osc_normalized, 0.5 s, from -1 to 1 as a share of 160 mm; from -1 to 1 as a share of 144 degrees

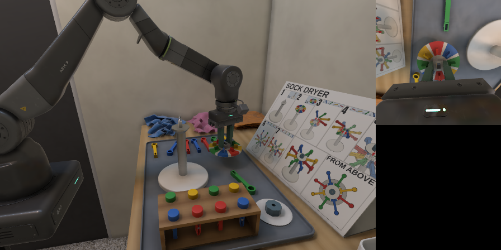R 677 68 82, 1 1 -100, -95 -33 -1, 23. Base. Camera 461 -539 396, 13 92 -36, 99 -16 -4

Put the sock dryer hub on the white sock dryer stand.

[-0.316, -0.131, 0.756, -0.002, 0.000, -0.059, 1.00, 0.000, 0.000, 0.000]
